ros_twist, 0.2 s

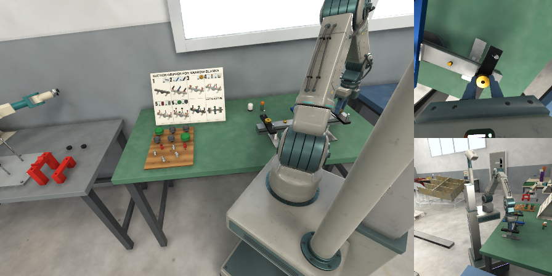R 58 -522 921, 0 0 -100, -25 -97 0, 28. Base. Camera -33 451 1451, 56 -54 -63, -74 -66 -9

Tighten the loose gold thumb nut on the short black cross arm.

twist: {linear: {x: 0.002, y: 0.000, z: 0.000}, angular: {x: 0.00, y: -0.01, z: -2.03}}
gripper: {position: 0.001}
cmd_vel: {linear: {x: 0.000, y: 0.000}, angular: {z: 0.00}}
